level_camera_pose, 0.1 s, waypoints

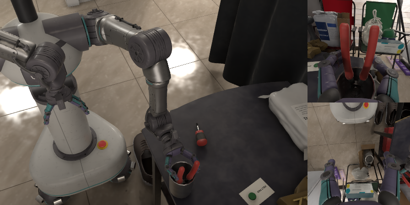R -220 549 442, 0 100 0, 93 0 38, 83, tips 0 -50 96, 8 49 97, -8 49 97. L 77 668 347, 40 10 -91, -92 2 -40, 47, tips 0 27 96, 8 -31 97, -8 -30 97. Camera 1297, -1 75 66, 100 1 0
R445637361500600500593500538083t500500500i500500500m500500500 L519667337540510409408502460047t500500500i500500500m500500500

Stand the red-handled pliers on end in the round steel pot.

L519668337540510409408502460033t500465484i500534489m500531491
